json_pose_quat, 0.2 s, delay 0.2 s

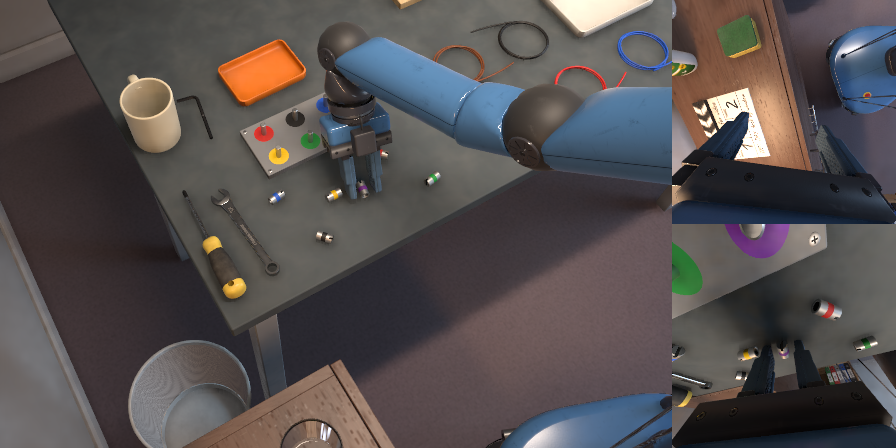R 188 -691 18, 16 42 -89, -93 36 0, 29. L 451 -77 150, 14 -17 -97, -80 56 -22, 94. Camera 624 -273 989, -32 -35 -88, -76 65 2
{"right": {"position": [0.188, -0.691, 0.018], "rotation": [0.192, -0.551, 0.802, 0.132], "gripper": 0.029}, "left": {"position": [0.451, -0.077, 0.150], "rotation": [0.025, -0.454, 0.884, -0.111], "gripper": 0.094}}

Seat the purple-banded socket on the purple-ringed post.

{"right": {"gripper": 0.000}}
